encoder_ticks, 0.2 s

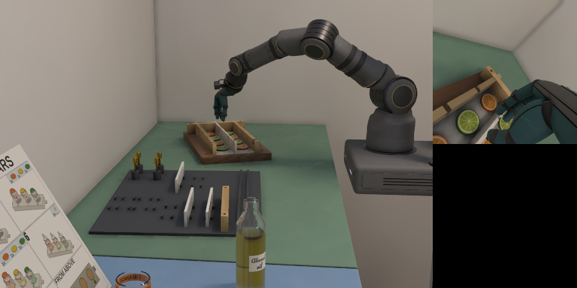R joints -19 51 -58 87 31 31 25, 567 -240 944, 5 0 -100, 49 -87 2, 22, tips 13 22 104, 18 57 106, 3 57 105. Torso joints 550. Base. Camera 368 1724 1370, 11 -96 -25, -99 -11 -1
1829,2625,1394,3033,2405,2396,2330,22,13,22,104,18,57,106,3,57,105,550,0,0,2048

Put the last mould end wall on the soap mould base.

1679,2552,1376,3160,2370,2343,2321,22,13,22,104,18,57,106,3,57,105,550,0,0,2048
